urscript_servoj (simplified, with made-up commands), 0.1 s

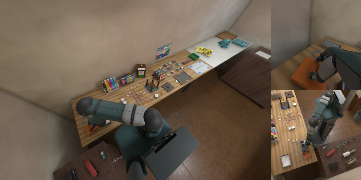R joints -45 82 99 -48 45, 416 404 48, -9 52 -85, 98 18 0, 22, tips 15 22 124, 15 73 125, 6 45 63. Torso joints 937. Base. Camera -1 134 1016, 46 -31 -83, -55 -83 0
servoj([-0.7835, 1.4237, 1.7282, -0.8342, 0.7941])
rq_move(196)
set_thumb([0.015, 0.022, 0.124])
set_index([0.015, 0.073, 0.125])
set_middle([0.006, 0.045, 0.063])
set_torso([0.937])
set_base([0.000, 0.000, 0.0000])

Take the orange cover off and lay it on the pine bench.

servoj([-0.7829, 1.4248, 1.7276, -0.8357, 0.7928])
rq_move(229)
set_thumb([0.014, 0.021, 0.124])
set_index([0.015, 0.074, 0.125])
set_base([0.000, 0.000, -0.0003])
